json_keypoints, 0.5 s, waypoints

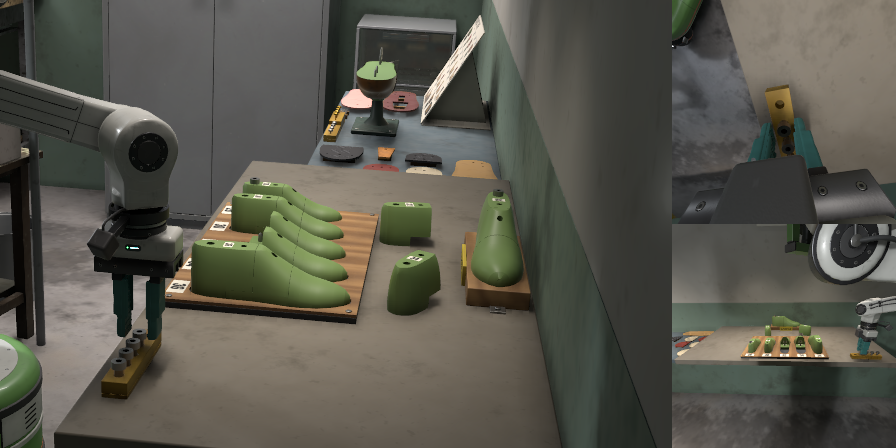R 751 71 47, 0 0 -100, 63 78 0, 26. Base. Camera 1854 -397 566, -79 53 -31, 55 84 5
{"arm": {"points": [751.6, 70.9, 166.6, 736.8, 53.0, 46.7, 766.0, 88.9, 46.6]}, "base": [0.0, 0.0, 0.000]}

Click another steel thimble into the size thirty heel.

{"arm": {"points": [751.4, 70.7, 170.6, 745.1, 63.2, 50.6, 757.7, 78.7, 50.7]}, "base": [-0.1, -0.1, 0.000]}
